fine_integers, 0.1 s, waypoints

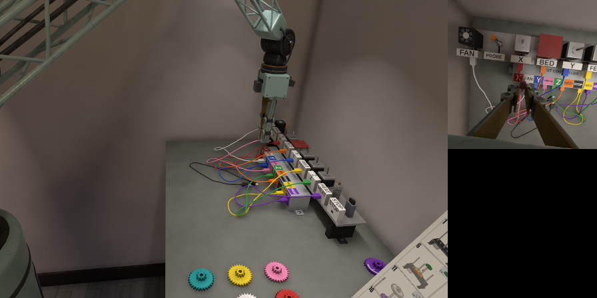R 924 -168 127, -1 -1 -100, -73 -68 1, 15. Base. Camera -18 -588 573, 75 48 -45, 56 -82 8
92382,-16836,12704,28704,-12418,-63,1459,0,0,0

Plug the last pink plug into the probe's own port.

95015,-15081,11959,28851,-12180,242,0,1,2,-1
